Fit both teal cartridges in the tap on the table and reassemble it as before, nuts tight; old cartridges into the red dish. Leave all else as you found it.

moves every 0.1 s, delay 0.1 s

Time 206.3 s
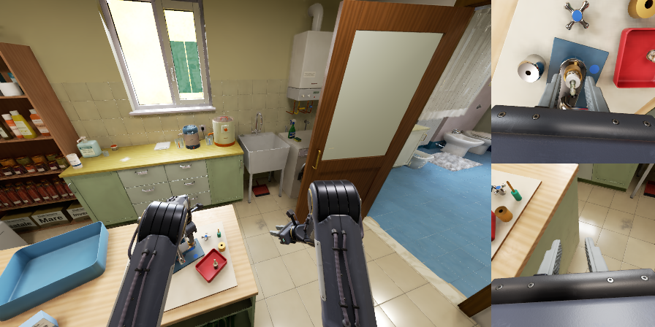C531 R532671384449564557575500566034e546563320 L429681378500600500571500430034e450578316

hold
hold
hold
L499495499
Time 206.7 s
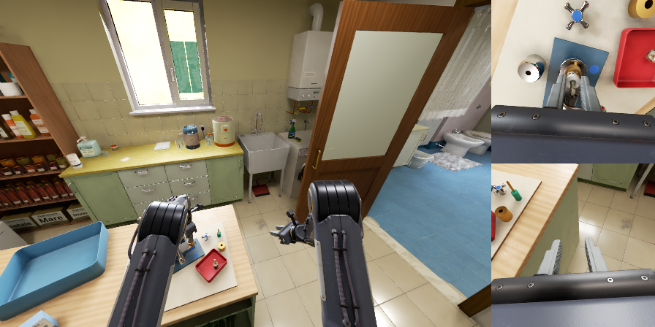C531 R532671384449564557575500566034e546563320 L429681378500600500571500430020e450578316

L499486499
L500479499
L500476499
L503472500
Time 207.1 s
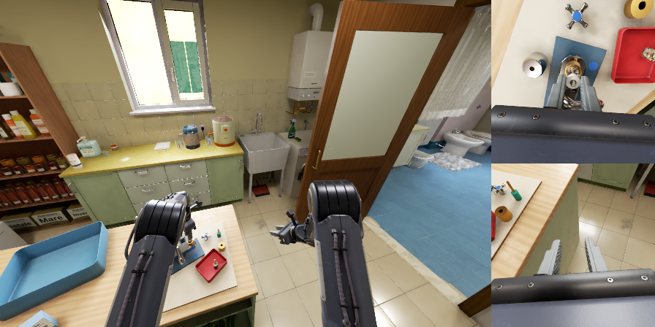C531 R532671384449564557575500566034e546563320 L429675378500600500572500430020e450575315

L507466503
L517474510
L532497518
L543515524
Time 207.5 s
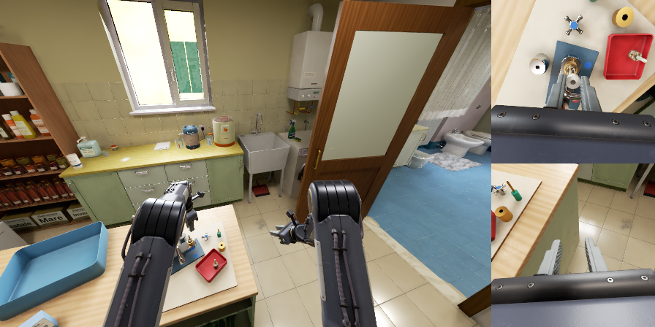C531 R532671384449564557575500566034e546563320 L434664382500600500572500430020e452571312

L544520526
L545521526
L545521525
L535522519
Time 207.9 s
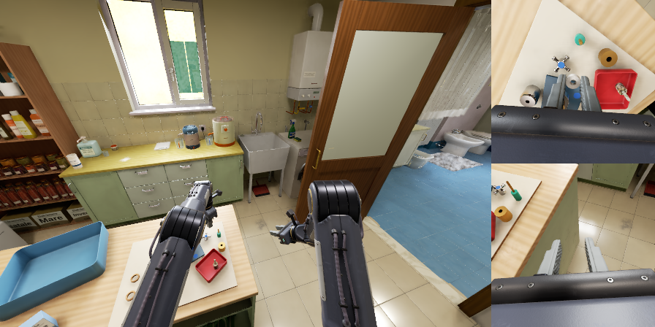C531 R532671384449564557575500566034e546563320 L454673393500600500571500430020e460584319

L519524510
L506519503
L501509500
hold
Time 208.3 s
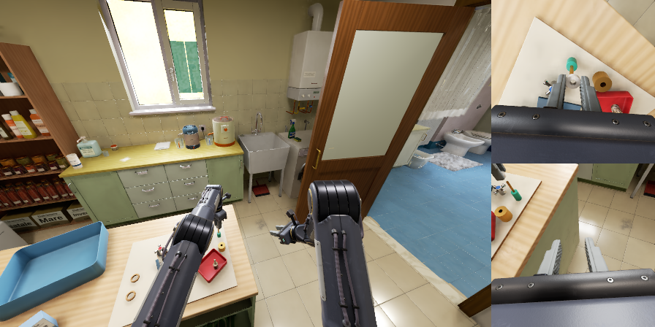C531 R532671384449564557575500566034e546563320 L461681397500600500572500430020e463597323

hold
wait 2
L498499499
hold
hold
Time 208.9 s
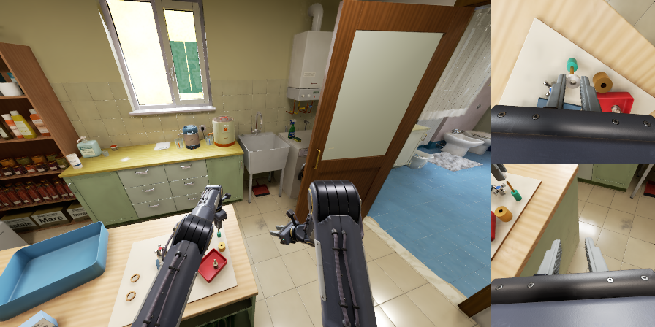C531 R532671384449564557575500566034e546563320 L461681397500600500572500430020e463597323

hold
L499502499
L499506500
L499508500
L499507499
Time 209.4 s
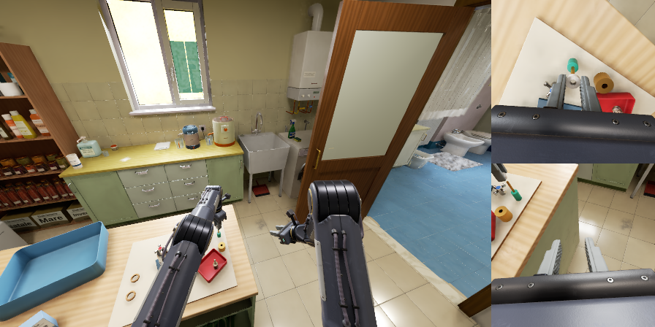C531 R532671384449564557575500566034e546563320 L461683398500600500571500430020e462598323

L500506499
L500506498
hold
hold
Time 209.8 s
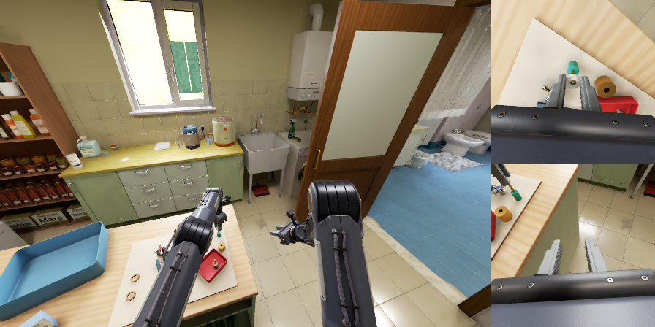C531 R532671384449564557575500566034e546563320 L461686398500600500571500430020e462600324

hold
L499505499
L499512499
L499515499
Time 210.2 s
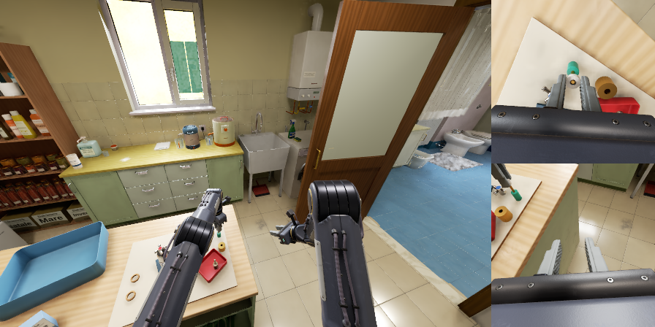C531 R532671384449564557575500566034e546563320 L461688398500600500571500430020e462600324

L500513499
L500510499
L500508499500500500513
hold
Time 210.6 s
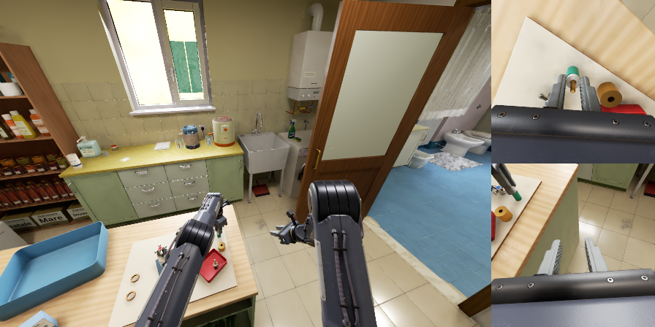C531 R532671384449564557575500566034e546563320 L461693398500600500571500430020e462604325

hold
hold
hold
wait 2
Le495500500
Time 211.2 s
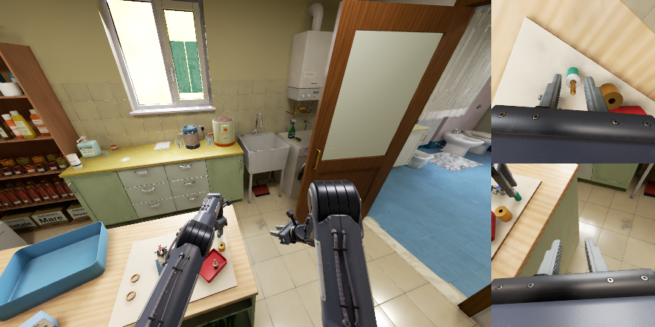C531 R532671384449564557575500566034e546563320 L461694398500600500571500430033e462605325

Le490499501
Le488499501
Le489500501
hold
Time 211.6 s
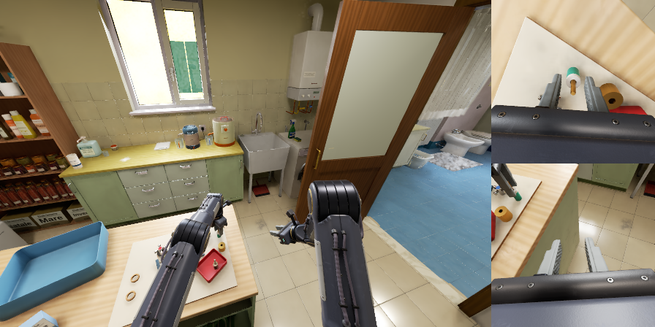C531 R532671384449564557575500566034e546563320 L461694398500600500571500430033e459604325

hold
hold
R487499495 L499486498
R473498491 L499471498
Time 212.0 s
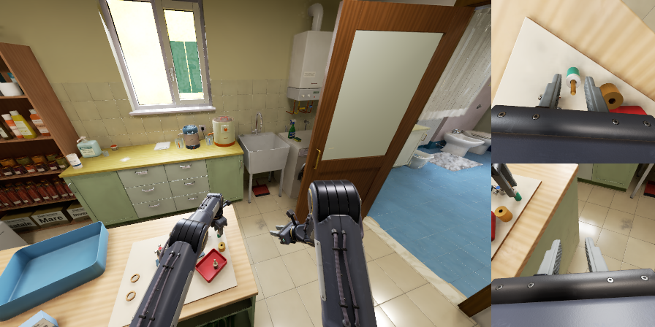C531 R532671384449564557575500566034e546563320 L461694398500600500572500430033e457604325

R460498487 L495457496
R453498485e473495493 L488453492500501500490
R450498484e468496492 L475460484500502500500
R448498484e467497491 L464471477500504500500
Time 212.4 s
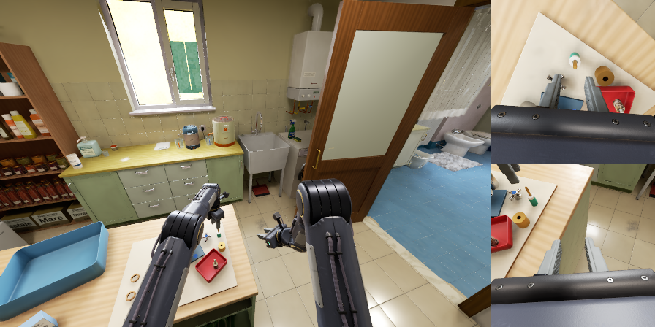C531 R515671379449564557575500566034e539561317 L457676396500600500571500429033e456592322

R448498484e466498489 L457479472500504500500
R449498484e464499487 L456482472500504500500
R449498484e463500485 L455483472500504500500
R450499484e463501484 L458486473500504500500
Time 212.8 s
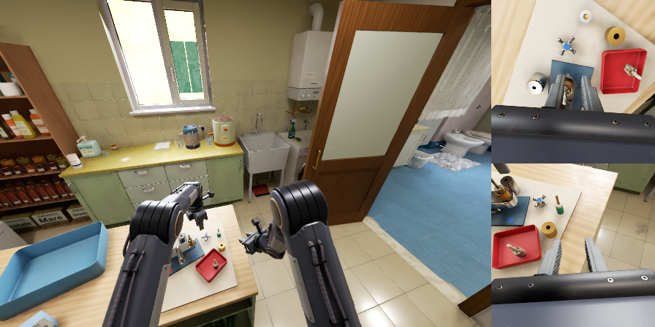C531 R493670372449564557575500566034e524559312 L439667384500600501566500425023e448575315

R451498484e464502482 L473500481
R451498484e464503479 L487513491499501501500
R451499485e465505477 L497512497
R450498485e466506475 L499504499
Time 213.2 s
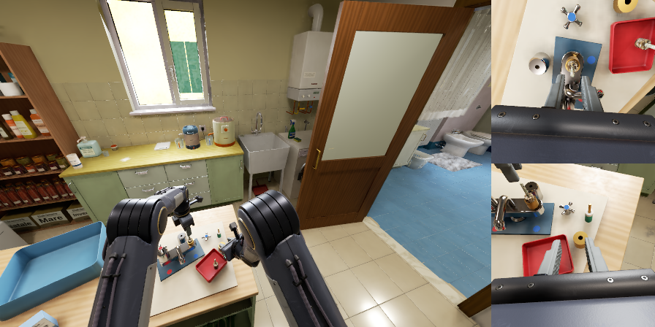C531 R471670366449564557575500566034e508560304 L429669378500600500564500423023e442570311

R449497484e468506474
R450498483e469508474
R450499484e471510473
R451499486e473512475
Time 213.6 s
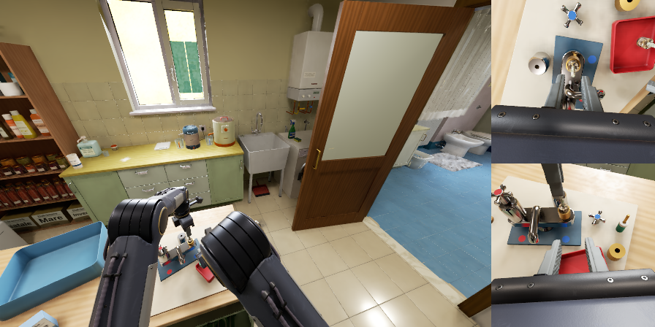C531 R450670359449564557575500566034e494563292 L429669378500600500564500423023e442570312

R451503491e474517481
R453507497e475522488
R466510504
R479509508
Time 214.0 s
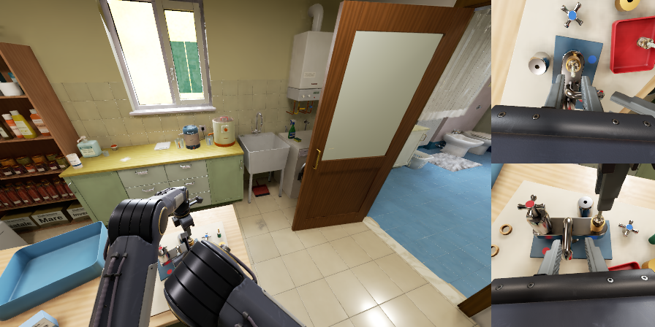C531 R429672357449564557575500566034e483570283 L429669378500600500564500423023e442570312

R491506507
hold
hold
hold
hold
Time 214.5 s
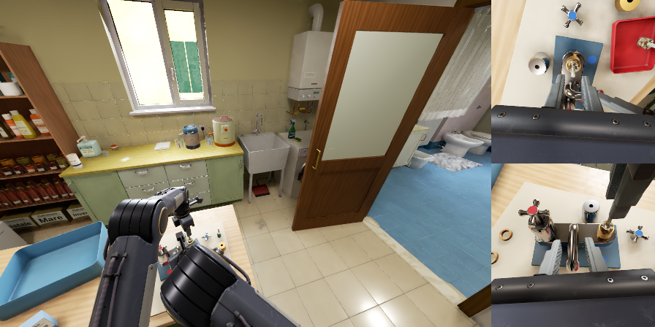C531 R425674359449564557575500566034e480575284 L429669378500600500564500423023e442570312

hold
R502499499 L502499499
R503499499
L502500499
hold
R501499500
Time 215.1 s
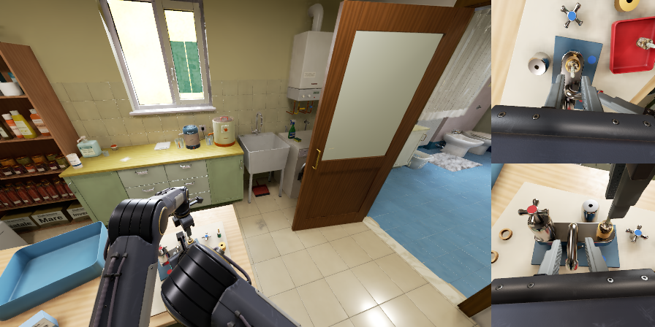C531 R426674359449564557575500566034e480574284 L429669378500600500564500423023e442570312

hold
R498504503 L501500500
R491514509 L501502500
R487522515 L501508500
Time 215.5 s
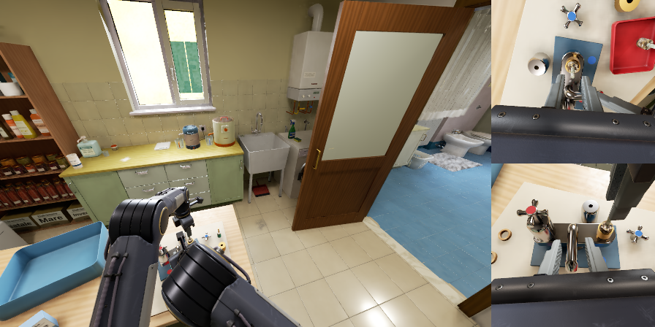C531 R424676361449564557575500567034e480575285 L430670378500600500564500423023e442570312

R486523517 L501513500
R487520515 L501517499
R491514510 L501517499
R495512506 L501514499
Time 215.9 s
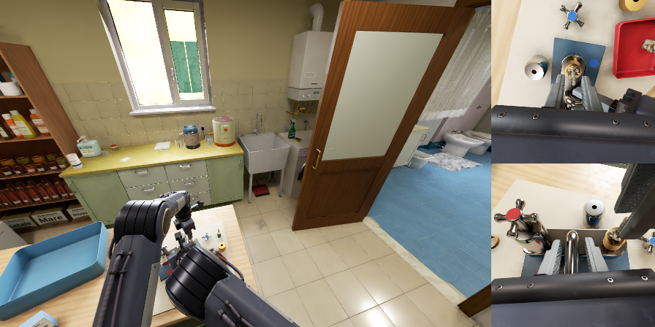C531 R418685367449564557575500566034e476586291 L430676378500600500564500423023e442573314

R499513502 L501510499
R502516499 L501505499500500500477
R504522497 L501503500
R506525496
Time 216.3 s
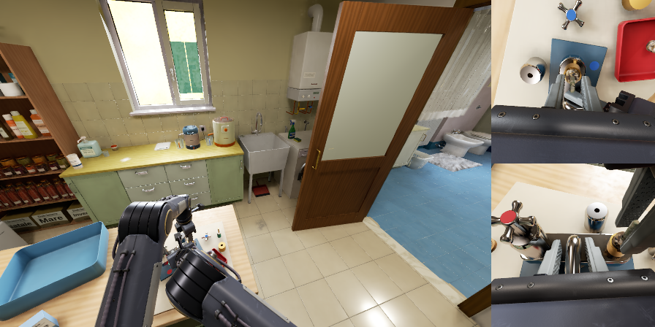C531 R416687370447561559574500567034e474591293 L429680379500600500564500423023e442576316

R508526496 L500501500
R508526496
hold
hold
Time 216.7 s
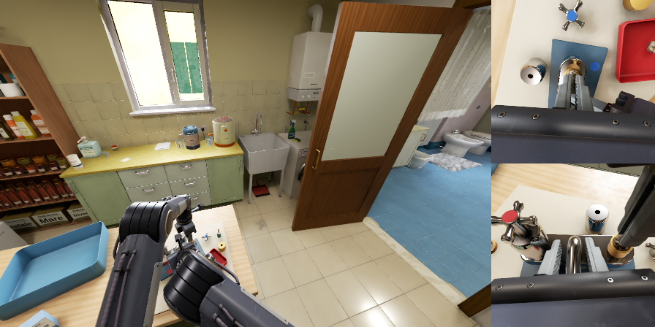C531 R415687370446559560574500567034e473592292 L429680379500600500564500423006e442576317

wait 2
L500495499
L500491499
L501485499
L501480499
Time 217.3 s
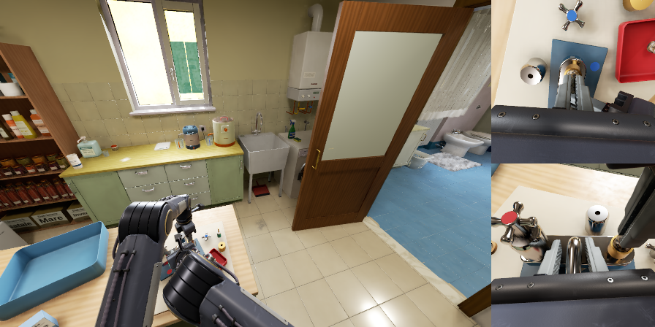C531 R415687370446559560574500567034e473592291 L429680379500600500564500423006e442576316

L501476500
L501475500
L501466500
R509525495 L501467500
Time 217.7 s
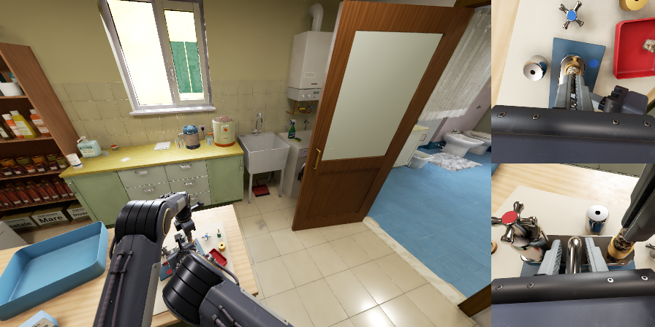C531 R416687369446559560574500567034e473592291 L429674378500600500564500423006e442574314

R508518496 L500480501
R507510497 L499497501500500500500
R506501497 L499495500
R505492496 L500490499
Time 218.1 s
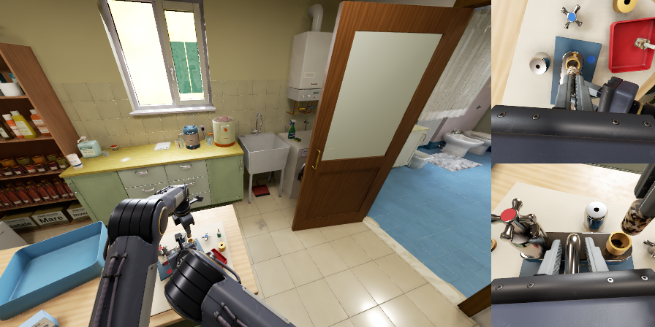C531 R417687369448562559575500567034e474591292 L430667379500600500564500423006e442570312

R508483492 L501485499
R512476486 L502485498
R519472477 L502485499
R527469472 L501486499
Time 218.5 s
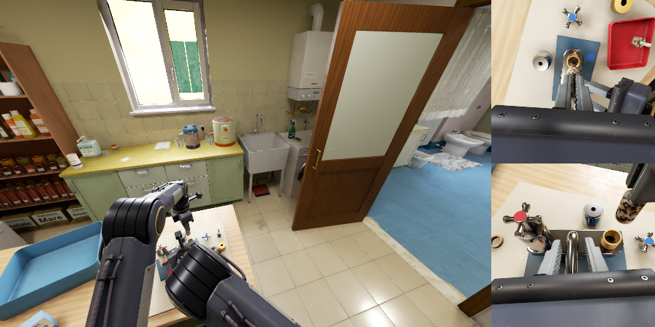C531 R421680364449564557575500567034e477583290 L430661378500600500564500423006e442567309

R537473477 L501487499
R546480486e523469496 L502488498
R552489499e525477510 L506491495500502500500e498495495
R553496509 L511496491500504500500e499493494
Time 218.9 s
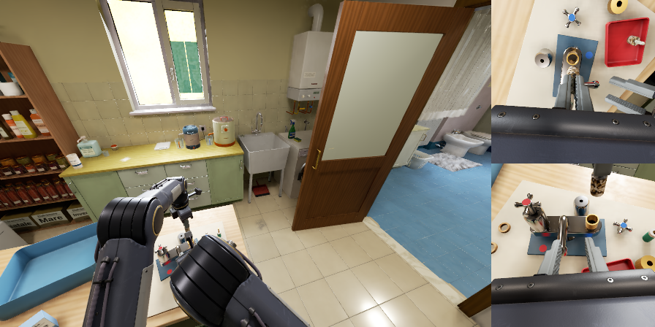C531 R437670356449564557575500567034e485568284 L430656378500600500564500423006e442565308

R555500514 L520506483500508500500
R555501515 L529515474500512500500
R554501515 L535519469500514500500
R553501515 L535520468500514500500
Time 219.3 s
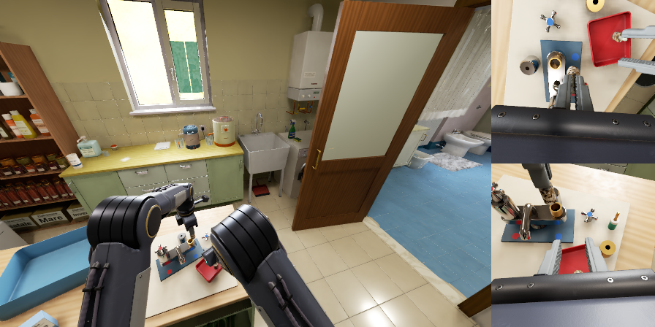C531 R460670363449564557575500567034e498561295 L439660370500600500553500415006e444561303

R553501515e535497527 L534521469500515500500
R554501515e536498525 L530521472500514500500
R553501515e538499523 L520522482500508500500
R554501516e540500521 L509521492
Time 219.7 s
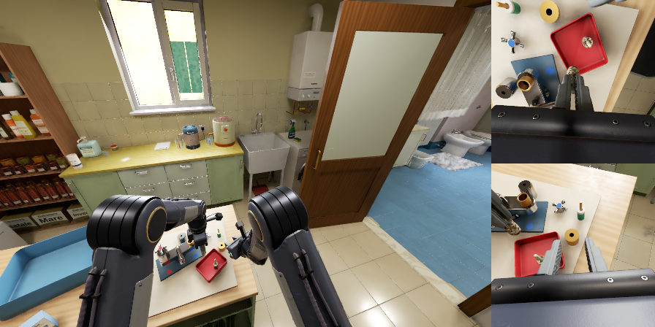C531 R483670369449564557575500567034e513560307 L452669358500600500534500406006e449557300

R553501515e540501518 L502513498
R553500515e539502516 L500504498
R552500514e536504513 L500500498500500500500
R553501515e535505512 L500499499
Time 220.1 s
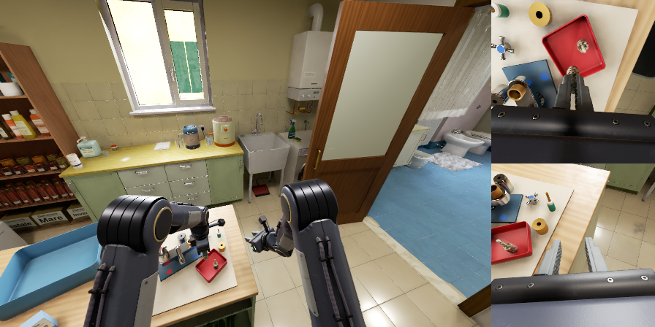C531 R506671376449564557575500567034e530560314 L454674357500600500534500406006e450559302

R551501515e532507510
R549500514e528507509
R540500511e521507507
R529500508e514506505
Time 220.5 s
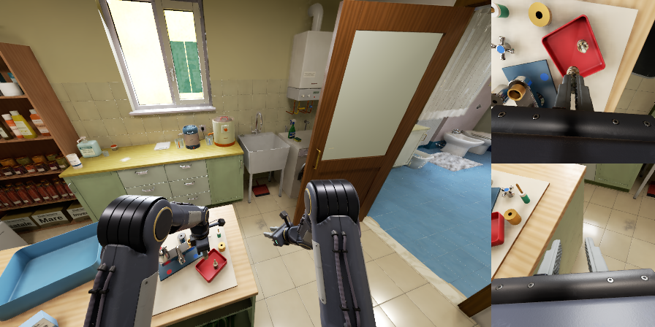C531 R527671383449564557575500567034e544562318 L453674357500600500534500406006e450559302

R515500504
hold
hold
hold
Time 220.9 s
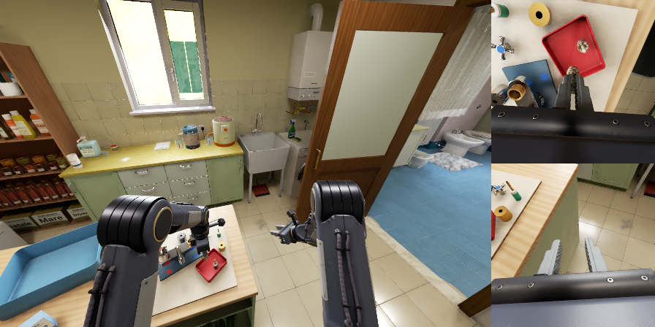C531 R533671384449564557575500567034e548563320 L453674357500600500534500406006e450559302

hold
hold
L499500499
R498500499
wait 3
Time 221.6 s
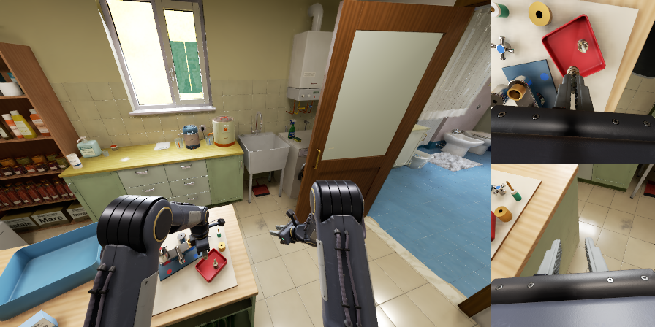C531 R532671384449564557575500566034e548563320 L453674357500600500534500406006e450559302

L498503499
L497509499
L498519498
L499527498
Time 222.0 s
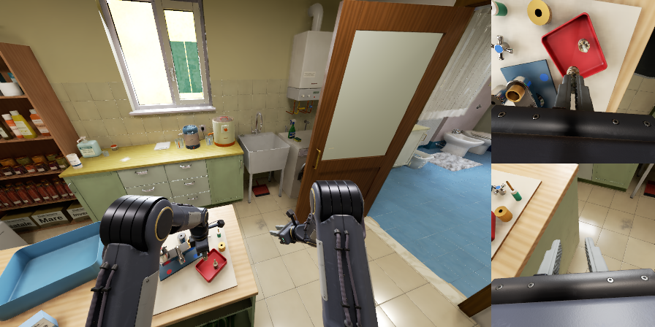C531 R532671384449564557575500566034e548563320 L453677357500600500534500406006e450560303

L500530499
L500528500
L499520499
L500512499
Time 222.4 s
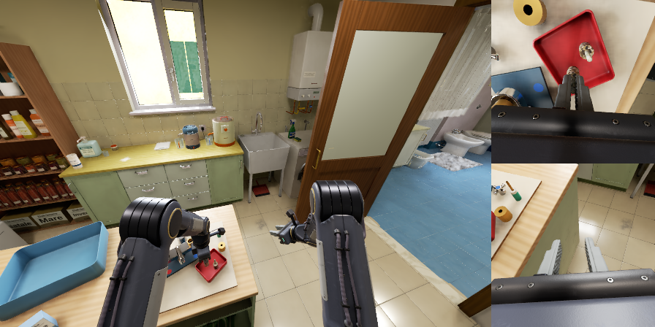C531 R532671384449564557575500566034e547563320 L453689357500600500534500406006e451567309

L500507499
L500507499
hold
R499499499
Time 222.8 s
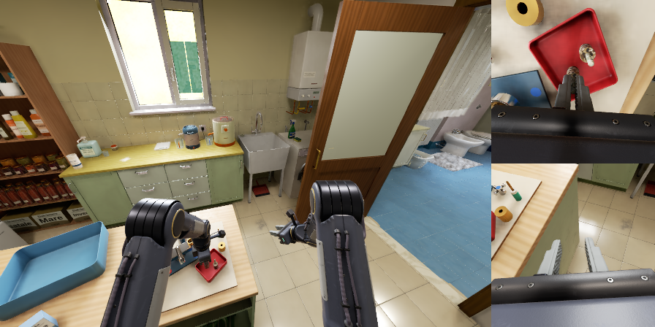C531 R532671385449564557575500566034e547563320 L453692357499600500534500406006e451570311

hold
hold
L500501499
R500499499 L500500499500500500517
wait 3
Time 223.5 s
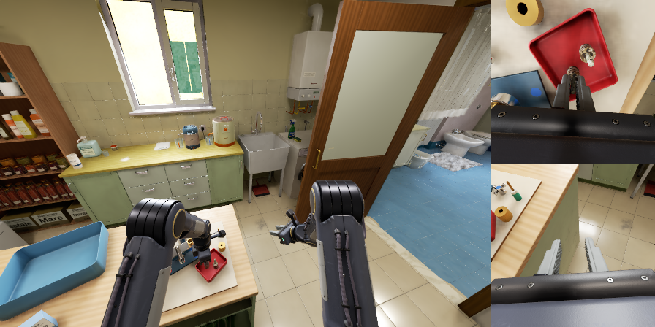C531 R532671384449564557575500566034e547563320 L453692357499600500534500406016e451570311

hold
hold
L499497499
L499486499
L500473500
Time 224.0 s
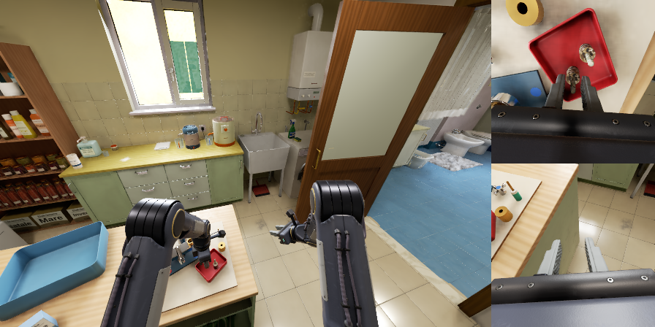C531 R532671384449564557575500566034e548563319 L453692357499600500534500406023e451570311

L500460501
L501454504500499500500
L503463516500495500500
L506477530500490500500
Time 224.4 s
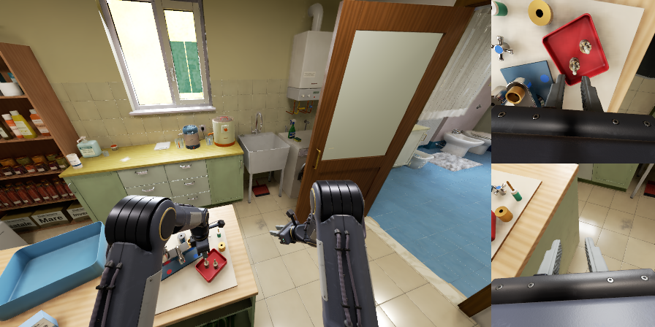C531 R532671384449564557575500566034e548563320 L453675359500600500535500406023e450561304

L508493542500486500500
L510503548500484500500
L511507550500484500500
L510508550501484500500
